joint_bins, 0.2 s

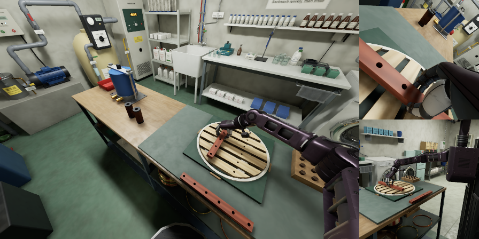R joints 75 47 -88 77 106 -48 -40, 569 -179 78, 0 0 -100, 51 86 0, 25, tips 13 20 104, 20 58 105, 5 58 105, -8 36 47, -18 35 42. Torso joints 635. Base. Head 6 43. Camera 134 6 582, 73 8 -68, 10 -99 0

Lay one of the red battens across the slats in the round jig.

128 128 127 129 126 130 129 33 128 128 128 128 128 128 128 128 128 128 128 128 128 128 128 128 128 128 128 128 128
